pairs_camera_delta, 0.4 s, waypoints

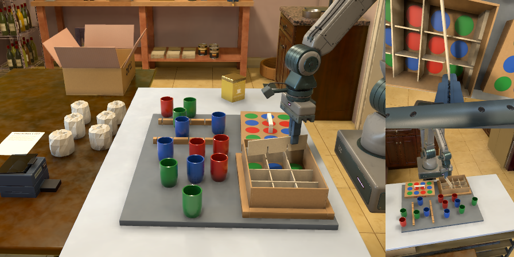R 279 29 1115, 0 90 43, -23 -42 88, 2. Base. Camera 632, 0 -90 -43

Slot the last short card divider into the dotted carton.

position x=+2 y=+20 z=-3 rotation rx=+0.1 ry=+13.3 rz=+6.3 grip=+2 | base forward=+0 left=+0 turn_left=+0.0
